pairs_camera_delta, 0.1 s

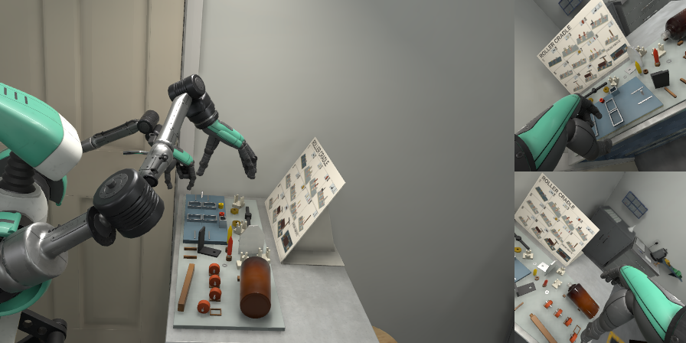R -76 -1 1265, -10 93 35, 96 0 28, 96, tips 15 -12 123, 21 106 124, 4 106 125, -13 107 122, -28 104 102. L -241 44 1658, -12 93 35, -98 -5 -19, 27, tips 15 -18 124, 15 -76 125, 6 -44 75, -10 -40 66, -21 -39 59. Base. Camera 1648, 10 -93 -35

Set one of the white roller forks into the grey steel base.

R: position x=+0 y=+0 z=+1 | L: position x=+27 y=+8 z=-2 rotation rx=+0.7 ry=-4.9 rz=-2.4 grip=+1 thumb thumb_x=+0 thumb_y=+0 thumb_z=+0 index index_x=+0 index_y=+0 index_z=+0 middle middle_x=+0 middle_y=+0 middle_z=+0 ring ring_x=+0 ring_y=+0 ring_z=+0 little little_x=+0 little_y=+0 little_z=+0 | base forward=+0 left=+0 turn_left=+0.0
